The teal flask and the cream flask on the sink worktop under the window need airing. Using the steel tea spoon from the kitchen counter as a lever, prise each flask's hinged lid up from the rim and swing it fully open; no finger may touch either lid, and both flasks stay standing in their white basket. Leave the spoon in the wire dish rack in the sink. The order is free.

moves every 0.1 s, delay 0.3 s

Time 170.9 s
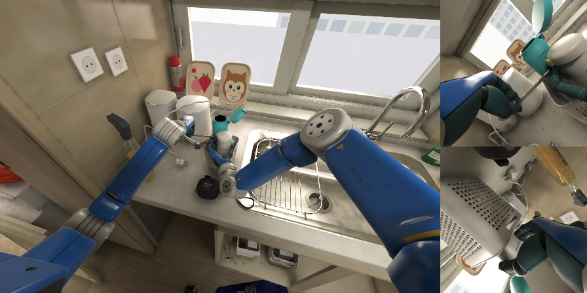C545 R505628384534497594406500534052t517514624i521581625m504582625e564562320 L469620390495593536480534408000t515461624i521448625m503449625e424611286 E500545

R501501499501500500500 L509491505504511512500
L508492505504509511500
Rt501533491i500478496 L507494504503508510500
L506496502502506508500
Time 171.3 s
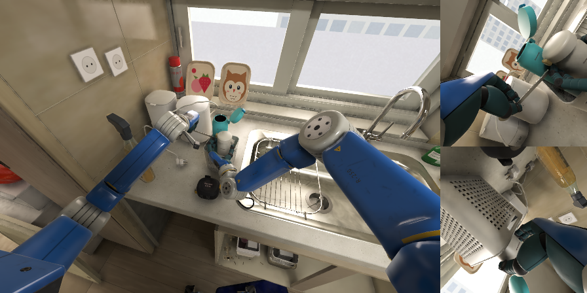C545 R505628384534493594406500534052t517514624i521581625m504582625e564563319 L470616393485590542462534414000t515461624i521448625m503449625e421605291 E500545

L504498501501504504500
L503499500501502502500
hold
hold
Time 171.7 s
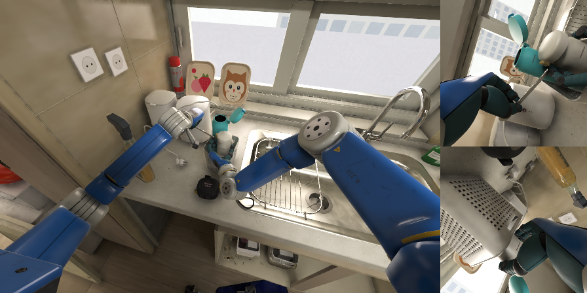C545 R505628384534493594406500534052t516514624i521581625m504582625e563563319 L473613395477585548447530421000t515461624i521448625m503449625e420601294 E500545

Lt501481492m501506497
hold
L501502499497499500500
L501502499493498501500
L502503500489497501500
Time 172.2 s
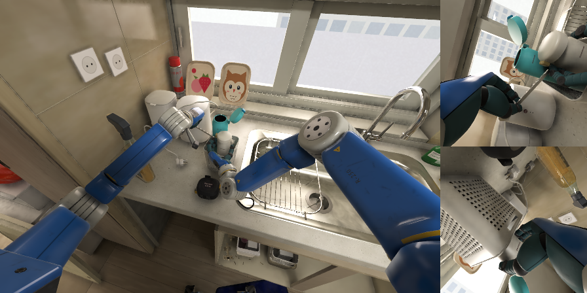C545 R505628384534493594406500534052t516514624i521581625m504582625e563563319 L473612396477584549446530422000t515461624i521448625m504449625e420601295 E500545

L502504500487496501500
L503505499489497500500
L504505499492499498500
L504505498495499496500
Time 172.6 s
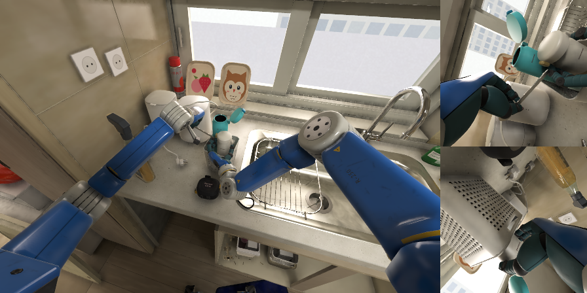C545 R505628384534493594406500534052t516514624i521581625m504582625e564563320 L473614396475589538449521417000t515461624i521448625m504449625e422598297 E500545

L503506498497499495500
L502507498497500494500
L501506499497500493500
L501507499497500493500
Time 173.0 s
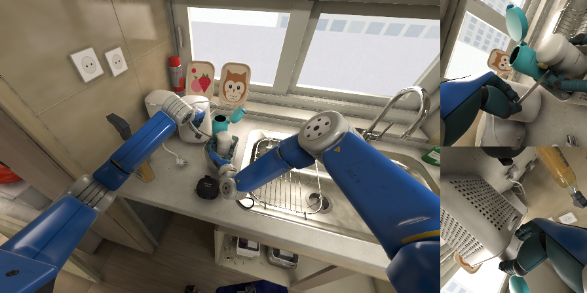C545 R505628384534493594406500534052t516514624i521581625m504582625e563563319 L473615395477593528451513414000t514461624i521448625m504448625e424596300 E500545

L502507499497500493500
L502507499497500492500
L503507498496500492500
L502507498496500492500
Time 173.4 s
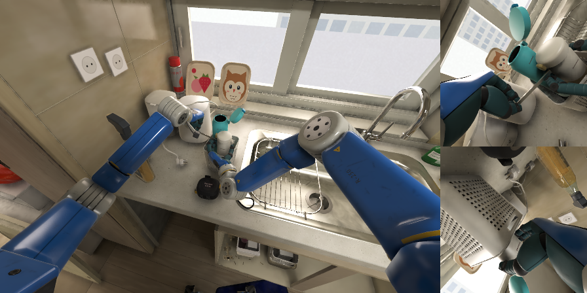C545 R505628384534493594406500534052t516514624i521581625m504582625e563563319 L474618395486596523453514413000t514461624i521448625m504448625e424598299 E500545

L502508499496500492500
L501508499496500491500
L500508499497500492500
L501506499498500495500
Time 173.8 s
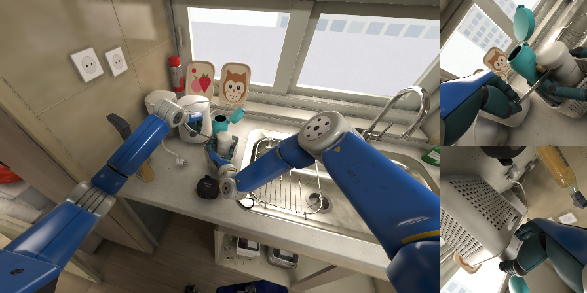C545 R505628384534493594406500534052t516514624i521581625m504582625e563563319 L475621394498598518454515412000t514461624i521448625m504448625e424599298 E500545

L501504499499500497500
hold
hold
hold
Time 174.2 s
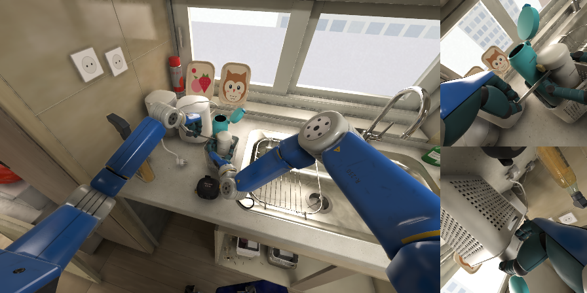C545 R505628384534493594406500534052t516514624i521581625m504582625e564563319 L475624394509599514456516412000t514461624i521448625m504448625e424601296 E500545

Rt501533492 L502499498501500502500
L502496497502499505500
L502493496503498509500
L502491496504498510500
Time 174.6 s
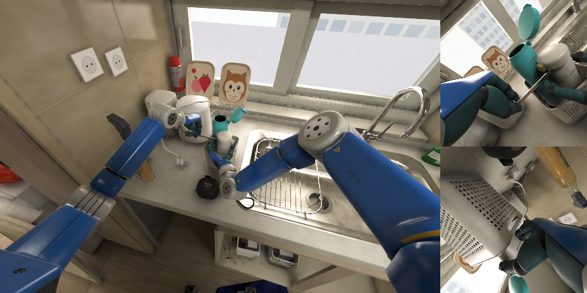C545 R505628384534493594406500534052t516514624i521581625m505582625e563563319 L475624394510599513456516412000t514461624i521448625m504448625e424601296 E500545

L503493499503499507500
L503497501
L502501501t503481492
L501503501499500498500
